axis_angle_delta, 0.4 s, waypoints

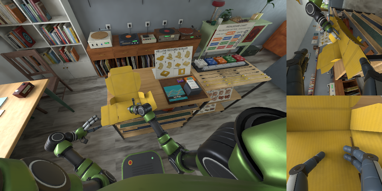R 540 -11 23, 66 -2 -75, 9 -99 11, 46, tips 0 -32 145, 12 31 147, -12 31 146. L 401 266 102, 53 -83 -16, -5 15 -99, 126, tips 0 75 145, 12 -74 147, -12 -74 147. Base. Head -10 54. Camera 101 -12 774, 58 -10 -81, -17 -99 0

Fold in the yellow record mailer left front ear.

right position: -0.2 -0.2 -1.0; rotation: -0.80 0.60 0.07 1.6; gripper: 5.5; thumb: 0.0 -0.9 0.2; index: 0.0 0.0 0.1; middle: 0.0 0.0 0.0
left position: -1.2 -5.5 1.0; rotation: -0.55 0.38 -0.74 3.6; thumb: 0.0 0.0 0.0; middle: 0.0 0.1 0.0
base: 0.0 0.0 0.0
